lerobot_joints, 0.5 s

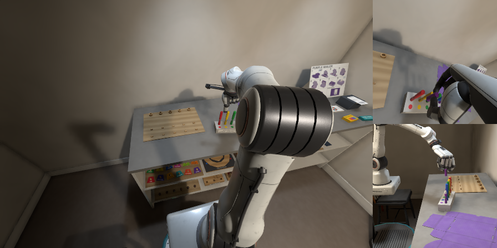R joints 23 7 105 -33 38 19, 615 -269 1008, -2 -8 -100, 80 -60 3, 3, tips 25 47 154, 26 80 157, 9 64 89, -14 60 80, -31 59 72. Torso joints 448. Base. Camera 21 136 1519, 70 -17 -69, -24 -97 0
{"j1.pos": 22.8, "j2.pos": 7.3, "j3.pos": 104.8, "j4.pos": -32.9, "j5.pos": 38.1, "j6.pos": 18.5, "grip.pos": 2, "thumb_x.pos": 24.7, "thumb_y.pos": 47.4, "thumb_z.pos": 154.4, "index_x.pos": 26.2, "index_y.pos": 80.4, "index_z.pos": 156.8, "middle_x.pos": 9.3, "middle_y.pos": 63.7, "middle_z.pos": 88.8, "ring_x.pos": -14.4, "ring_y.pos": 60.1, "ring_z.pos": 79.8, "little_x.pos": -31.0, "little_y.pos": 59.1, "little_z.pos": 72.2, "t1.pos": 448.3, "forward.pos": 0.0, "left.pos": 0.0, "turn_left.pos": 0.0}

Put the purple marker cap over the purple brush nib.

{"j1.pos": 35.6, "j2.pos": 10.8, "j3.pos": 97.7, "j4.pos": -20.9, "j5.pos": 38.1, "j6.pos": -0.8, "grip.pos": 0, "thumb_x.pos": 25.3, "thumb_y.pos": 52.3, "thumb_z.pos": 152.1, "index_x.pos": 27.1, "index_y.pos": 74.6, "index_z.pos": 154.2, "middle_x.pos": 9.3, "middle_y.pos": 63.2, "middle_z.pos": 89.0, "ring_x.pos": -14.7, "ring_y.pos": 60.1, "ring_z.pos": 79.9, "little_x.pos": -30.2, "little_y.pos": 58.6, "little_z.pos": 72.3, "t1.pos": 448.3, "forward.pos": 0.0, "left.pos": -0.1, "turn_left.pos": 0.0}
